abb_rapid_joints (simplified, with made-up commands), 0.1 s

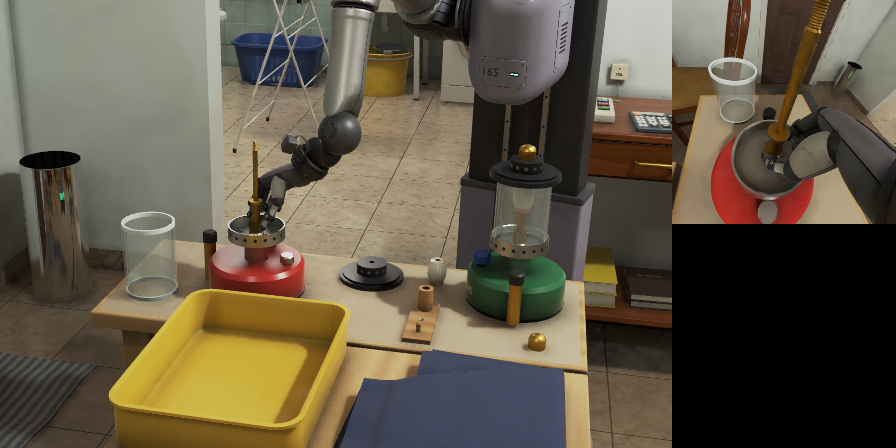R joints 121 4 4 100 95 46 20, 522 -271 123, 53 -13 -84, -40 -91 -12, 7, tips 12 25 104, 14 53 105, 5 37 59, -9 34 52. Torso joints 824. Base. Camera 1799 522 720, -83 -42 -37, -46 89 2
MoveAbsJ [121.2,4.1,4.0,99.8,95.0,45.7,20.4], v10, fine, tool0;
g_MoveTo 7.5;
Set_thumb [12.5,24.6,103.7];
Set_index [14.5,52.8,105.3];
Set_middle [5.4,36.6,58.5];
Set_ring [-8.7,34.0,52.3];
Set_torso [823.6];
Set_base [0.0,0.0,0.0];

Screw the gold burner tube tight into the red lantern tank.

MoveAbsJ [119.7,4.8,6.3,95.6,101.9,50.7,18.7], v200, fine, tool0;
g_MoveTo 0.0;
Set_thumb [13.8,35.1,101.2];
Set_index [14.4,40.8,101.7];
Set_middle [5.4,36.5,56.8];
Set_ring [-8.7,34.0,50.6];
Set_base [0.0,0.1,0.0];
